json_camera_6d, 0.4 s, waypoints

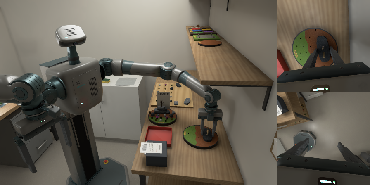R -303 217 641, 6 89 44, -55 40 -73, 128. L 421 251 1125, 6 90 44, 97 5 -24, 53. Base. Camera 780, -6 -90 -44
{"right": {"position": [-0.303, 0.217, 0.641], "rotation": [0.831, 0.199, -0.519, -0.552, 0.401, -0.731], "gripper": 0.128}, "left": {"position": [0.421, 0.251, 1.125], "rotation": [0.236, -0.443, 0.865, 0.970, 0.051, -0.238], "gripper": 0.053}, "base": [0.000, 0.000, 0.000]}

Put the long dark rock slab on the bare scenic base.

{"right": {"position": [-0.303, 0.217, 0.641], "rotation": [0.831, 0.198, -0.519, -0.552, 0.400, -0.732], "gripper": 0.128}, "left": {"position": [0.421, 0.252, 1.125], "rotation": [0.236, -0.444, 0.864, 0.970, 0.051, -0.238], "gripper": 0.068}, "base": [0.000, 0.000, 0.000]}
